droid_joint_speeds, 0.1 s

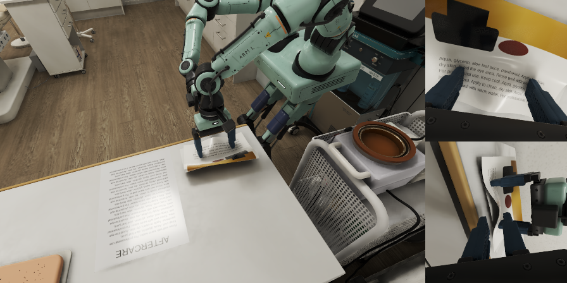R joints 2 71 38 80 35 25 -30, 407 244 821, 1 95 -32, 1 32 95, 24. L joints 25 35 19 88 -49 56 -73, 417 343 796, -1 17 -99, 100 0 -1, 94. Torso joints 283. Camera 553 759 1308, -20 -64 -74, -95 33 -3

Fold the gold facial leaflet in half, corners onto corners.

[-0.01, 0.01, -0.01, -0.02, 0.00, 0.01, 0.01, 0.75, 0.02, 0.05, -0.02, -0.04, -0.01, -0.03, -0.03, 0.00, 0.000]
